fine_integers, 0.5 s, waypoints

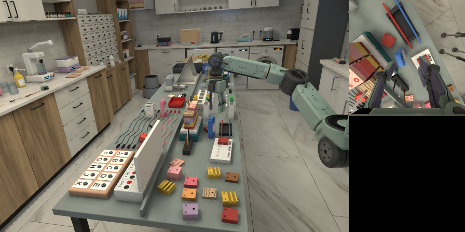R 794 -111 176, -1 1 -100, -100 8 1, 56. Base. Camera 172 870 631, 63 -67 -39, -75 -66 -6
79410,-11092,17550,21327,-23012,-248,5613,0,0,0

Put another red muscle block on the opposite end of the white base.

86312,-15845,18272,15165,-27466,-35,5614,6,-16,0
